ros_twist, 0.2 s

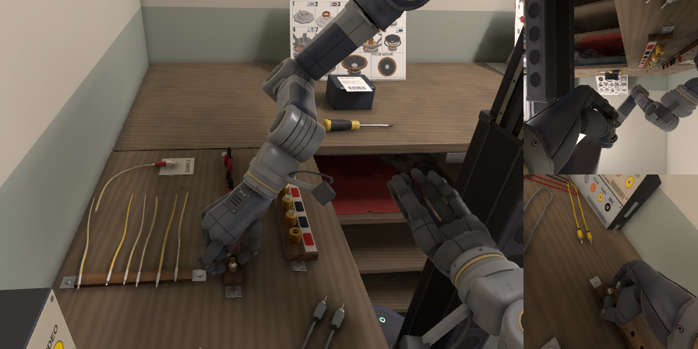R 435 104 18, 7 3 -100, 89 45 7, 12, tips 17 28 106, 17 66 108, 7 43 74, -10 40 66, -22 39 60. L 210 149 193, 34 -82 46, 48 57 66, 0, tips 15 -42 124, 22 -51 126, 4 -50 125, -12 -51 122, -27 -53 109. Base. Camera 466 542 493, -14 -82 -56, -99 15 3

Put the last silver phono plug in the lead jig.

right_twist: {linear: {x: 0.003, y: -0.002, z: -0.024}, angular: {x: 0.00, y: 0.00, z: 0.00}}
right_gripper: {position: 0.012}
right_thumb: {thumb_x: 0.000, thumb_y: 0.000, thumb_z: 0.000}
right_index: {index_x: 0.000, index_y: 0.000, index_z: 0.000}
right_middle: {middle_x: 0.000, middle_y: 0.000, middle_z: 0.000}
right_ring: {ring_x: 0.000, ring_y: 0.000, ring_z: 0.000}
right_little: {little_x: 0.000, little_y: 0.000, little_z: 0.000}
left_twist: {linear: {x: 0.000, y: 0.000, z: 0.000}, angular: {x: 0.00, y: 0.00, z: 0.00}}
left_gripper: {position: 0.000}
left_thumb: {thumb_x: 0.000, thumb_y: 0.000, thumb_z: 0.000}
left_index: {index_x: 0.000, index_y: 0.000, index_z: 0.000}
left_middle: {middle_x: 0.000, middle_y: 0.000, middle_z: 0.000}
left_ring: {ring_x: 0.000, ring_y: 0.000, ring_z: 0.000}
left_little: {little_x: 0.000, little_y: 0.000, little_z: 0.000}
cmd_vel: {linear: {x: 0.000, y: 0.000}, angular: {z: 0.00}}
